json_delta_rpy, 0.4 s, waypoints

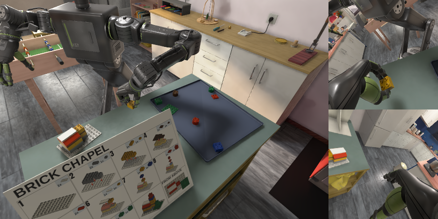R 379 -129 227, 0 0 -100, 100 0 0, 96, tips 15 -12 123, 21 106 124, 4 106 125, -13 107 122, -28 104 102. L 321 323 114, 0 0 -100, 33 94 0, 27, tips 14 -26 124, 24 -67 125, 7 -68 125, -10 -43 56, -22 -42 51. Base. Camera 859 588 626, -71 -16 -69, -22 98 1

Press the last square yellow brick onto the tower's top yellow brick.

{"right": {"position": {"x": 0.1, "y": -0.5, "z": -0.1}}, "left": {"position": {"x": 96.1, "y": -116.3, "z": 7.5}, "rotation": {"roll": -0.4, "pitch": -0.1, "yaw": -1.9}, "grip": 0.12, "thumb": {"thumb_x": 1.1, "thumb_y": -14.7, "thumb_z": -3.9}, "index": {"index_x": -1.3, "index_y": 7.2, "index_z": -1.8}, "middle": {"middle_x": -0.4, "middle_y": 7.2, "middle_z": -2.2}, "ring": {"ring_x": -0.3, "ring_y": 0.6, "ring_z": 0.3}, "little": {"little_x": 0.6, "little_y": 0.4, "little_z": 0.3}}}
